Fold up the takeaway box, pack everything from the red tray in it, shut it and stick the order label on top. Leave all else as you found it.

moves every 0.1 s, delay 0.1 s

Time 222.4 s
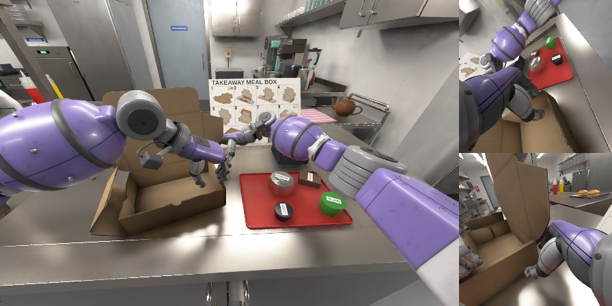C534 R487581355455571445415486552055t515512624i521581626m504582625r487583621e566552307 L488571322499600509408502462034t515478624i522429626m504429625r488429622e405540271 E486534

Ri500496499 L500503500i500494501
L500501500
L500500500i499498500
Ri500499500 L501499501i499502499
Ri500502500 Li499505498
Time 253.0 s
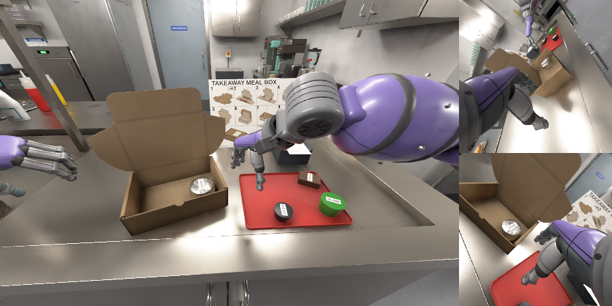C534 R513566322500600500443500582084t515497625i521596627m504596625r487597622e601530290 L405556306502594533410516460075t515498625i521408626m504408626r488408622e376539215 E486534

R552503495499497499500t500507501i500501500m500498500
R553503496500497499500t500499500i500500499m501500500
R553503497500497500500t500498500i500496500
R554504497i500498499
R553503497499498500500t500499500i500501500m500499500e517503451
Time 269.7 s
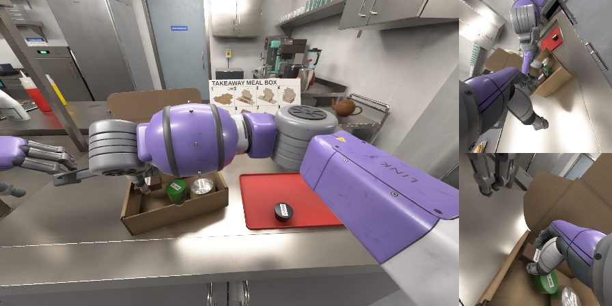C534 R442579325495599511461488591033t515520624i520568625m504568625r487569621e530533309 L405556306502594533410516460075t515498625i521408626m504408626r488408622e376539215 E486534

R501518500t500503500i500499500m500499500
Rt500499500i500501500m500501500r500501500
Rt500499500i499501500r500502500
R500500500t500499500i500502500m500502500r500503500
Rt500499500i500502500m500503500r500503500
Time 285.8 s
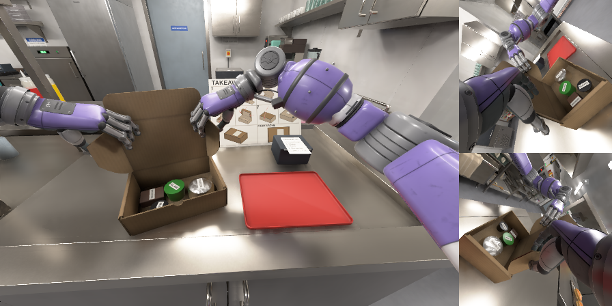C534 R485549348463590522414476454022t513528623i521563624m504566624r488568622e574535307 L431549328513591540405523477065t513507624i521426626m504428626r488402621e384543244 E486534

R499503499t503512497i500496499m500497500 L502503500t502486503i500505499m500502499r500502500
R498502499499501500500t503511497 L502503501t502478503i500508498m500504499r500503501
R497502499t504513496i500494499m500495499r500494499 L502502501t502479502i500509498m500504499r500504501
Rt503512497i500495499m500495499 L503501501t501484500i500507498m500504499
R497501499i500495499r500495500 L503501501t501490499i500504499m500504499
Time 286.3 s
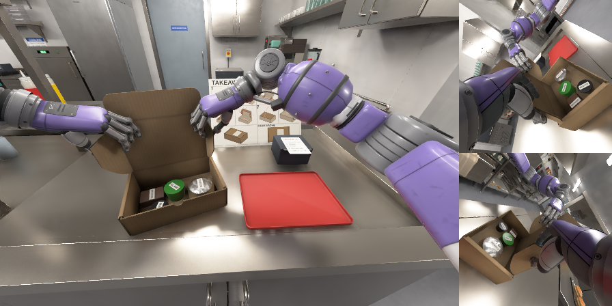C534 R484550347464591521413476457007t514536621i521556622m504561623r488563622e574536306 L432550328513591540406524475037t515487627i521437623m504434624r488405622e384543243 E486534

R498501499t503509498i500496500m500496500r500496500 L503501501i500503499
R497501499t503510497i500496499m500496500r500495500 L503501501t501492499i500503500m500503500r500501500
R498502499i500495499 L503501501t501491498i500503500m500503500
R498502499t503512496i500494498m500497499r500496500 Lt501478494i500511499m500512499
Ri499493498m500497500 Lt501479494i499516498m500516499r500501500
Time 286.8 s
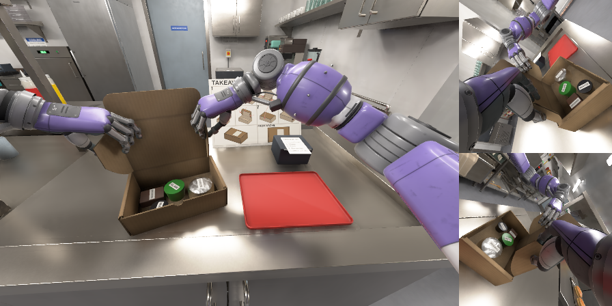C534 R483550347464591522413476457001t514539621i521554623m504555623r488557622e574536307 L433551328512591540406524474029t515484626i521442623m504439624r488407622e384544243 E486534

Rt503513496
Ri499492497m500498500r499498500 Lt501487497i500509499m501509499
Rt503514496i500491497m500498500r499497500 Lt501488497i500507499m501506499r500501500
Rt503514495i500490497 Lt501487497i500507498m500505499
Lt501485496i499507497r500501500
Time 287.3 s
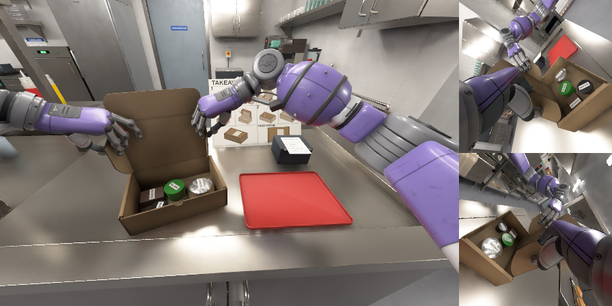C534 R483550347464591522413475457000t514540622i520554624m504553623r487555623e574536307 L433551329512591540406524474000t516472623i521458622m505455624r488408622e384544243 E486534

Rm500498499 Lt502483495r500501500
Rt504515494
Ri500490496 Lt502482495r500501500
R499503500 L502500500
R501505496500500501500 L507502497501500499500i497506497r499502500
R503508491500499502500 L512505493501500498500m501504498
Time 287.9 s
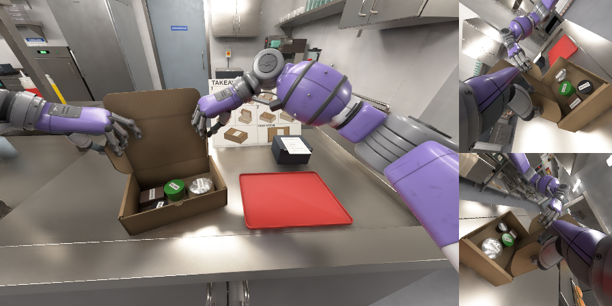C534 R483550346464591522413475457000t514539622i521553624m504552623r487555623e574536306 L433551328512591540406524474000t515471623i523459622m503456624r488409622e384544243 E486534

R505510489499499502500 L512507490501501497500
R504510490498499502500 L508507491501501497500t503483495i500508496m501502499r500502500
R502508494 L504505494
L503503498
hold
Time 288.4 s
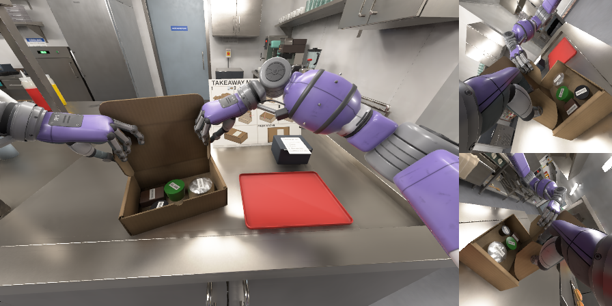C534 R485552342460589521414472456000t513540622i521553624m504553623r487554622e579539304 L437553325515590542407527475000t514471623i519457623m504458623r488411622e382546239 E486534

hold
Rt506515494i499489495m500499500 Lt505482495i500510495m500501500
R501508495501499502500 L503506495503501499500
R505514486506498506500e521511489 L505513487509502499500
R507518481510498509500 L507517481514502500500e490506465
R506519483513498509500 L507519483516502502500e491504464
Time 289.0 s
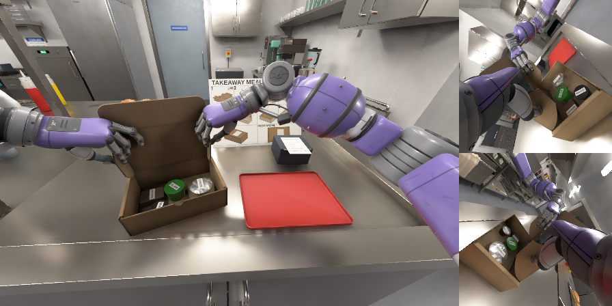C534 R486553341458588523416471455000t513540622i521553624m504553624r487554622e583541302 L437554323516588545407529477000t514471623i520457623m504457624r488411622e381547235 E486534

R505518486514497509500 L506518487516503502500
R504519488514497509500 L505519488517503502500t508483495r498501500
R503519489514497509500 L505519490517503502500
R503519491514497509500 L504519491517503503500
R503520492515497509500t508514495i499488495r500499500 L504521492517504503500
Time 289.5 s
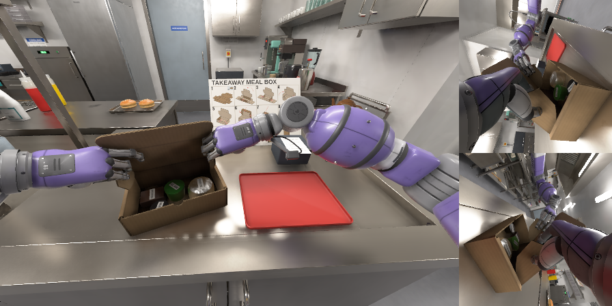C534 R488561334442569544423472443000t512540622i521553624m504553624r487555623e595550293 L439561316513569571404528490000t513471623i520457623m504457624r488412622e377548218 E486534

R503520493514497509500 L504521494517505502500t509482495i499511495r499501500
R501517495511498507500t504507498i499494498m500499500r500499500 L504518496513504501500t505491498i500506498m500501500
R500509498505499504500t499500500i501500500m500499500r500499500 L503511499506502500500t500499500i500501500m500499500r501500500
R499504500t500499500i500501500m500501500r500501500 Lt501500500i499499500r500499500
Rt500499500i500502500m500502500r500502500 Lt501500500i499498500m500498500r500497500
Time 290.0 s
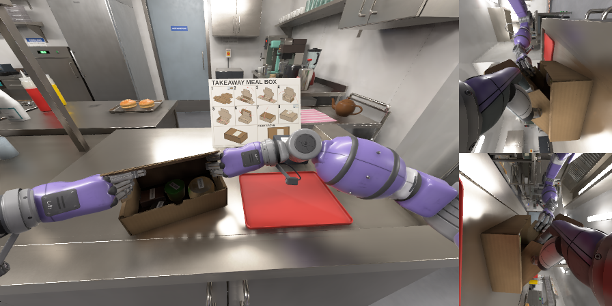C534 R490567331434551555428477435000t512539622i520554625m504553624r488555623e601557285 L440568313512551585403523500001t512473623i520457623m504457624r488413622e377549209 E486534

Rt501499500i500502500m500503500r500503500 L501501502t502500499i500497500m500497500r500497500
Rt501498500i500503500m500504500r500503500 Lt502501499i500496500m500496500r500496500
Rt502493500i500508500m500509500r500509499 Lt503506500i500486502m500487501r500493500
Rt503491501i500508500m500509501 Lt504506501i500482502m500483501r500495500
Rt504491502r500507499 Li501485502m500485501r500499500
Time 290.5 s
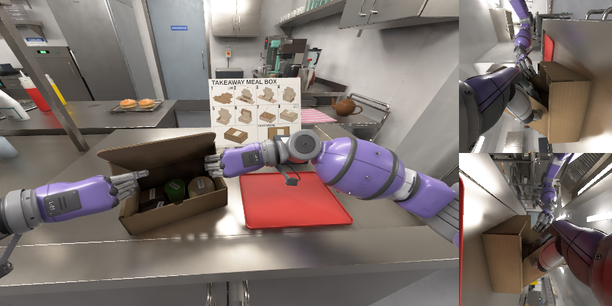C534 R489568331433550555428476435011t512533623i521559625m504559624r488560623e601558285 L441568314514551585403524501013t512478623i520451623m504451624r488407622e377550209 E486534

Rt504494502i500503501r500503500 Lt503502501i501492501m500491501r500502500
Rt503496501r500501500 L499501500t502500501r500504500
Rt500502500 L497500499t501498500r500504500
Rt499505500 L495500498t499496500i500499500r500504500
L494500498t499495500r500504500
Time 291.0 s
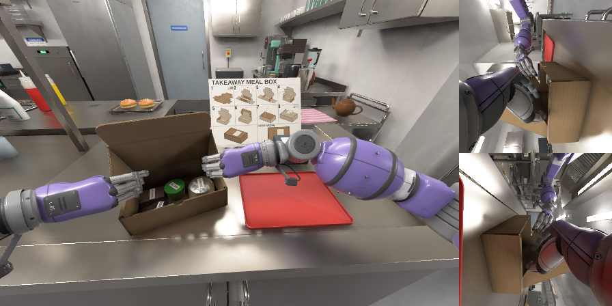C534 R489568331433550555428476435027t516523625i521565626m504565625r488566622e600558285 L440568313514551585403524502032t516482624i521436625m504435625r488408622e377550209 E486534

R502497494500499500500 L498497493t499494500r500505500
R506491483e512489492 L504491485t499495500r499505500
R510486474 L508486478t500495500r499504500
R512484471 L509484476t500496500r500504500
R509489478 L507489481t500497500r500504500
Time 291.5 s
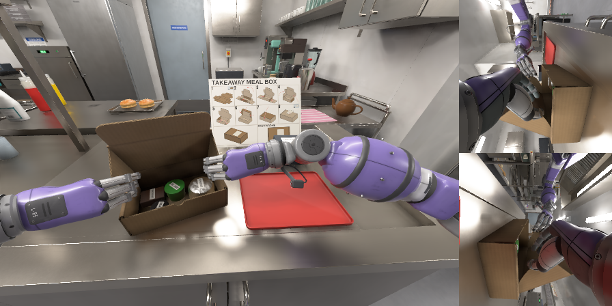C534 R491566326433550554429476434022t515528625i521565626m504565625r488566622e605554282 L440566309514551585403524501026t515475624i521435625m504435625r487415622e376544203 E486534

R504495489 Lr500505500
L501499499r500505500
L500500501r500505500
Lr500504500
Lr500504500
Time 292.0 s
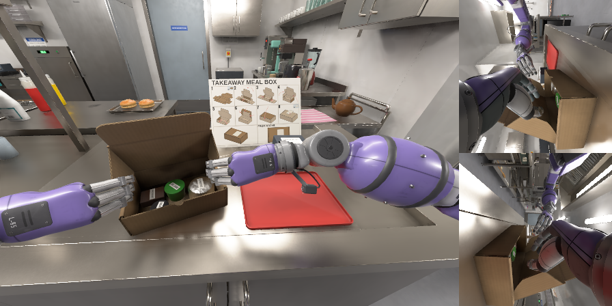C534 R494562319433550554429476434022t515528625i521565626m504565625r488566622e608551279 L442562303514551585403524501022t515472624i521435625m504435625r487422622e376538200 E486534

R502495500496502500500t500498500i500502500m500503500r500502500 L491499497496500499500r500504500
R506488499490506501500 L474496492489498496500r500504500
R509482498486509501500t500496500i500504500m500505500r500504500 L462493493485497494500r500505500
R510481497484510501500m500503500 L460494499483497493500r500505500
R510480498483510501500t500496500i500504500m500503500r500503500 L463498514482498494500r500505500
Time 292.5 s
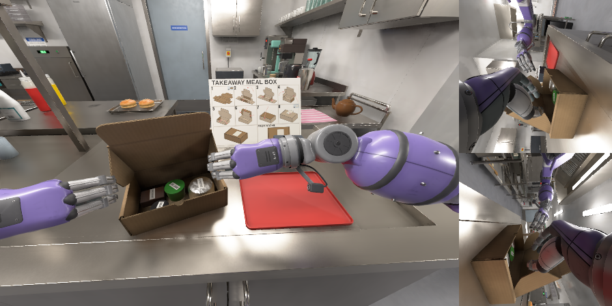C534 R496558319436556553425468442027t515526625i521567626m504568625r488569622e610548278 L434561301515560579404528496022t515472624i521435625m504435625r487429622e377530196 E486534

R510481499483509502500t500497500i500503500m500503500r500503500 L468505532482498495500e497557541
R510481500483509502500t500496500i500504500m500503500r500503500 L469511545481496496500
R509481500484510501500t500496500i500504500m500504500r500503500 L472511550480496497500
R507480502485512500500t500496500r500503500 L479513549481497497500
R502480505487513500500t500496500i500504500m500504500r500504500 L491517549482499496500
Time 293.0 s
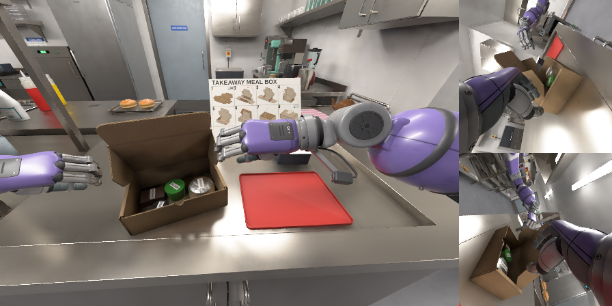C534 R501549318443569544418453468038t515520625i521573626m504573625r488574622e613541275 L417564315518581556408534482022t515472624i521435625m504435625r487434622e378551216 E486534

R498480507489515501500t500496500m500503500r500504500 L501523549484499496500
R497480508490515500500t500496500i500504500m500504500r500505500e495488509 L508526550485499496500
R498478509490516500500t500497500i500503500m500503500 L519525544487499497500t500506500i500494500m500494500r500494500
R498478509489516500500t500495500i500505500m500505500r500504500 L535520533491500498500t500511500i500489500m500488500r500489500e523501538
R498479509489516501500 L545517524494499499500t500516500i500484500m500484500r500485500e519504525
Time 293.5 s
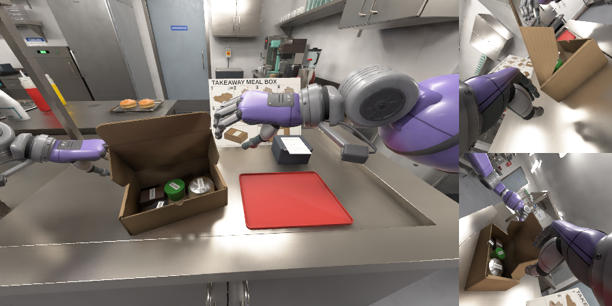C534 R502538321455578543414450500049t515515625i521579626m504579625r488580622e611535278 L418576338526591531411535471025t515473624i521433625m504434625r487433622e390556249 E486534

R498478509489516501500t500495500i500505500m500505500r500505500 L550517521496499499500t500514500i500487500m500487500r500487499e519507522
R497478509490516500500 L540514516497500499500m500492500
R496480510490515500500t500495500i500505500m500505500r500505500 L520507508
R491481510491515500500t500495500i500504500m500504500r500504500 Lt500501500r500499500
R485483512491515500500t500495500i500505500m500505500r500505500
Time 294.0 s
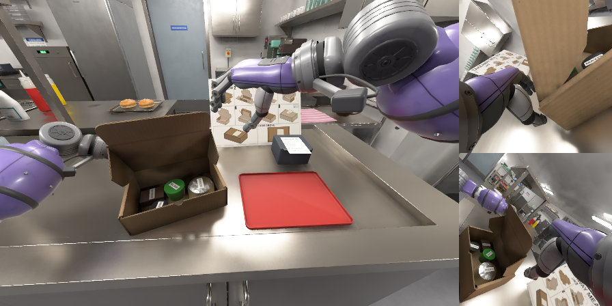C534 R501528326465586538419452533062t515508625i521586626m504586625r487586622e604530287 L437583347528593524411534469059t515491624i521416625m504416625r487415621e398558259 E486534

R480485513492514500500t500495500i500505500m500505500r500505500 L500500500
R478486514492514500500t500495500i500504500m500505500r500504500
R479486513492514500500t500494500i500505500m500505500r500505499
R478485513492514501500m500504500
R476487512492514501500t500495500i500505500m500505500r500505500
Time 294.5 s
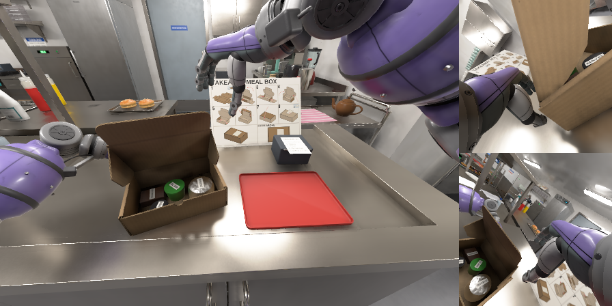C534 R492520332474591532431460560078t515500625i521593626m504593625r487594622e588521299 L437582347527593524411534469060t515491624i521416625m504416625r487415621e398559259 E486534

R472491510494513500500r500504500e463479512
R465496505496512499500t500496500i500505500m500505500r500505500e458480511
R457502500498511499500e454483510
R451506497499510500500t501496499i500504499m500505500r500505500e449486508
R449506496499510500500e446487505
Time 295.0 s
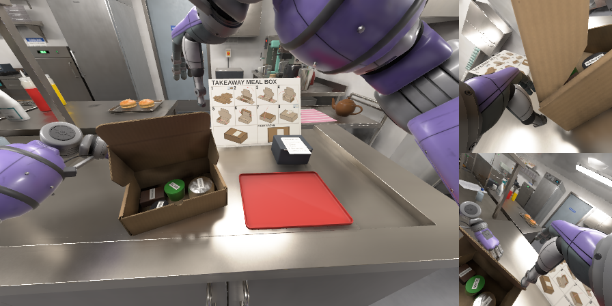C534 R478516336481594527445467577092t514494625i521601626m504600625r487600621e567512305 L437583347527593524411534469060t515491624i521416625m504416625r487415621e398559259 E486534

R449506496499510499500t500495499i500504499m500505500r500505500e444488501
R450506495500509499500e444489497
R460506496500507500500
R480503498500504500500
hold
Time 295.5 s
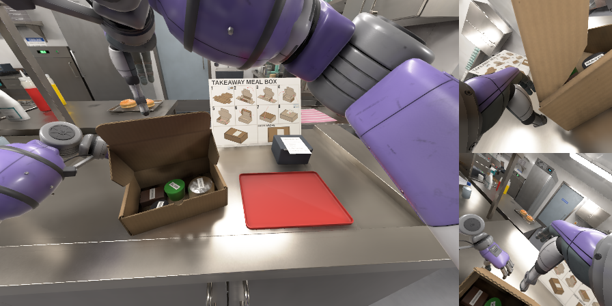C534 R453520334487595528458469586096t515488623i521605624m504606625r487607621e540506306 L437582347527593524411534469060t515491624i521416625m504416625r487415621e399558259 E486534

hold
hold
hold
R506514486 L501500496
R512529472500499500500 L503500493500499500500
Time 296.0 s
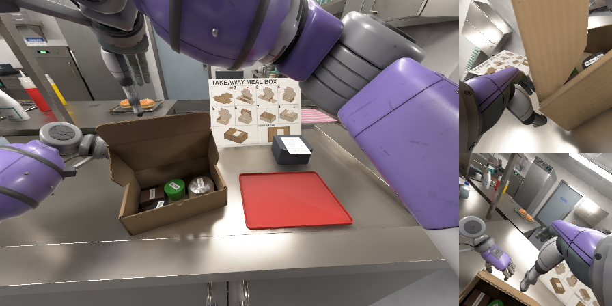C534 R450520334487595528460469587096t515488623i521606624m504606625r487607621e538506305 L437582347527593524411534469060t515491624i521416625m504416625r487415621e399559259 E486534

R516537465 L504500491
R515538463e511512505 L504500492
R513540466e507512504 L503500495
R512543469t501499500e503514504
R510547474
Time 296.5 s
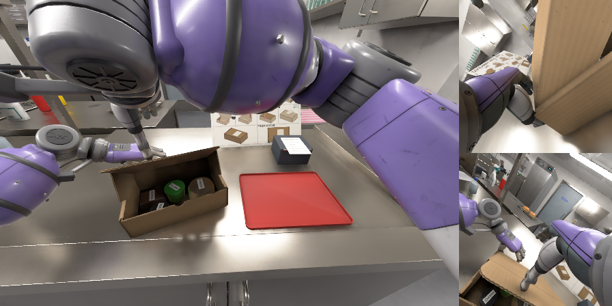C534 R457537318486595528460469586096t514489623i521606624m504607625r487607621e544512308 L439583344527593525412534468060t515491624i521416625m504416625r487415621e396560256 E486534

R508549478
R506553483t501498499 Li501499500
R504551488e496527504
R502542492t501498499e496519502
R501529496
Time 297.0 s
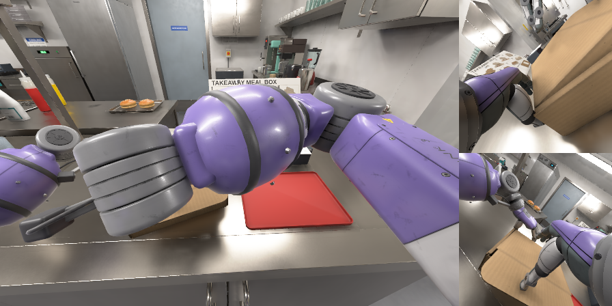C534 R461560308487595528460469586096t515489623i521606624m504607625r487607621e543525311 L439583344527593524412534468060t515491624i521416625m504416625r487415621e396560256 E486534

R500522499501500501500t501498500
R501523500503500501500
R504524493508500503500
R506522486513500506500
R505515488511500505500t500502501
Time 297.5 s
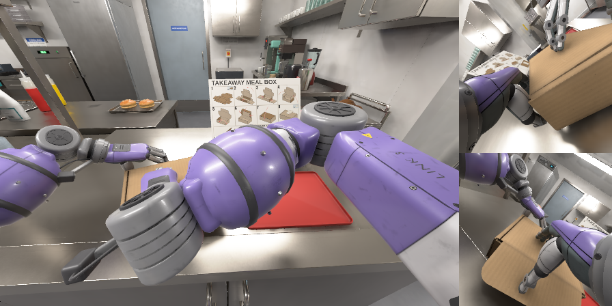C534 R461574307486594530460467585096t516485622i521606624m504607625r487607621e542532311 L439583343527593524412534468060t515491624i521415625m504416625r487415621e396560256 E486534

Rt500503501m500498500
R500501501 Li500501500
Rt500504501
R500500502t499504501
R499495504502499501500
R498489506503498502500t499503501e504490500
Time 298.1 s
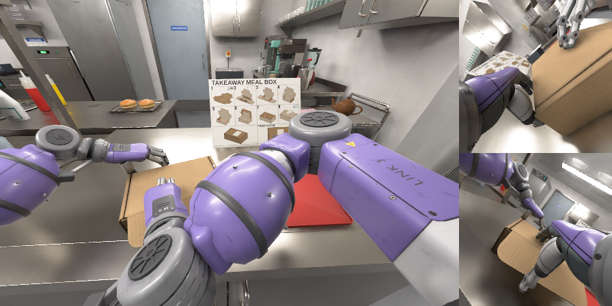C534 R463578303481589541462455581096t516487623i521606624m504606625r487607621e539535311 L439583344527593524412534468060t515491624i521416625m504416625r487415621e396560256 E486534

R498485507503498502500e505487500
R497484508t499506502
R497484508t499509503
R497484508t499511503
R498490506t499513504
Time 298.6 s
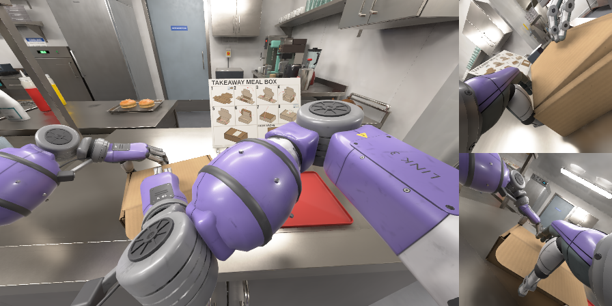C534 R462572305479588543461452579096t515481620i521606624m504606625r487607621e541531311 L438582344527593524412534467060t515491624i520416625m504416625r487415621e396560256 E486534

Rt499515504 Li503499501
Rt499515504
Rt499516504 Lt501500500
Rt499515504 Li503500500
Rt499513504
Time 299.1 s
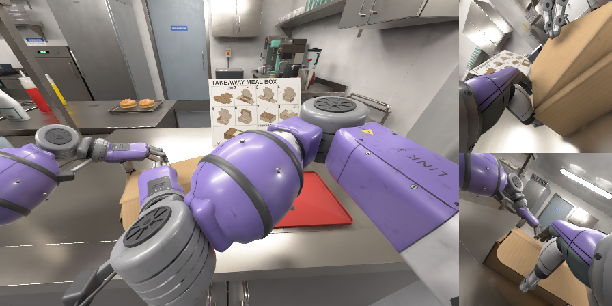C534 R461569306478588543461452579096t515486622i521606624m504606625r487607621e542529311 L438582344527593524412534467060t515491624i520415626m504416625r487415621e396560256 E486534

Rt499511503 Li503501500
Rt500509502 Li504500500
hold
Rt500507501
Rt500506501
Rt500504501 Li503500499
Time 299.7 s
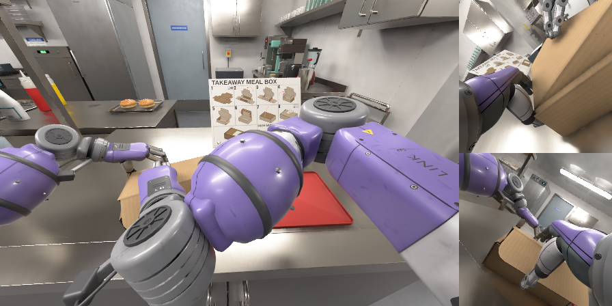C534 R461569306478588543461452579096t515490623i521606624m504606625r487607621e542529311 L438582344527593524412534467060t515491624i521416626m504416625r487415621e396560256 E486534

Rt500503500
Rt500502500
hold
Li502499500
Rt500503501
hold
hold
Rt500503501 Li501499501
hold
Li501499501
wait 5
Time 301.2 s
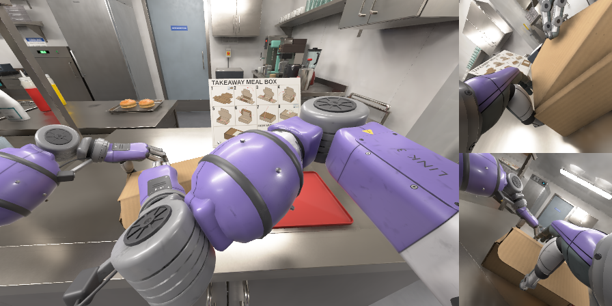C534 R461569306478588543461452579096t515489623i521606624m504606625r487607621e542529311 L439582344527593524412534467060t515491624i521415626m504416625r487415621e396560256 E486534

Li502500499
Rt499504500
hold
hold
Rt499503501 Li501499500
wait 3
Rt500504501
Li502499501
hold
R499497504
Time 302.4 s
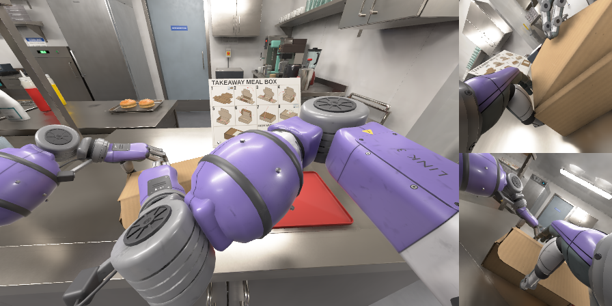C534 R461569306478588543461452579096t515489622i521606624m504606625r487607621e542529311 L439583344527593524412534467060t515491624i521416625m504416625r487415621e396560256 E486534

R496490512501499500500
R493484520
R491482524501499501500e509488499
R490483525502499501500e508487499
R490487526504500502500
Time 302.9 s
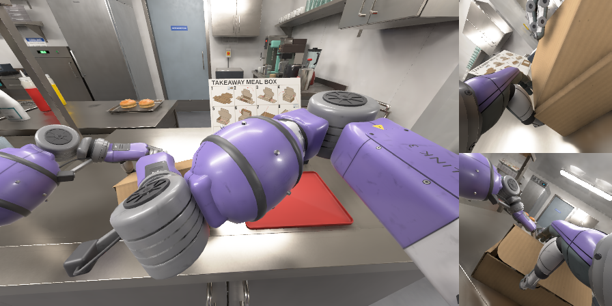C534 R459564312478587543460452578096t516489622i521606624m504606625r487607621e544526311 L439582344527593524412534467060t515491624i521415626m504416625r487415621e396560256 E486534

R491491524505500503500t498503501 Li502501500
R495497515t498503501 Li502501499
hold
R500499502
Li501499500
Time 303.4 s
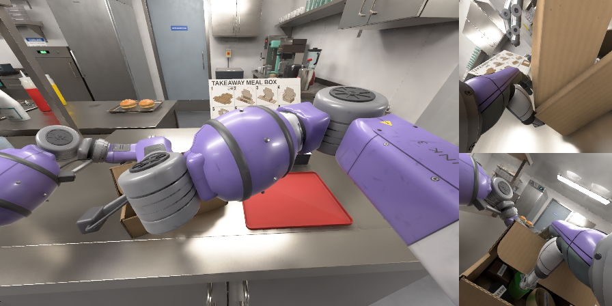C534 R455561321476585547461447576096t516489623i521606624m504606625r487607621e546525311 L439583344527593524412534467060t515491624i521417625m504416625r487415621e396560256 E486534

Rt498503500
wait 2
Rt498502501
Rt498502501
Rt499503501
Li501499501
Rt499503500
hold
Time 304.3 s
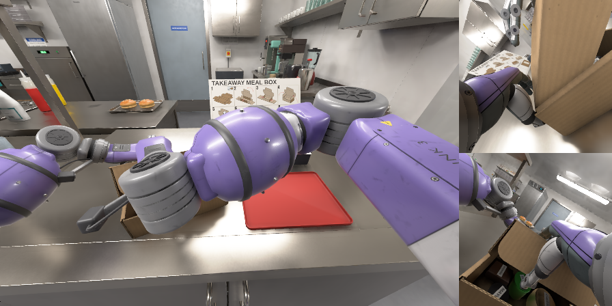C534 R455561321476585547461447576096t515491623i521606624m504606625r487607621e546525311 L439583344527593524412534467060t515491624i521415626m504416625r487415621e396560256 E486534

hold
hold
Li500500499
hold
hold
Rt499501501
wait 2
Rt500503501 Li501499501
hold
Rt500503500
hold
Li502501500
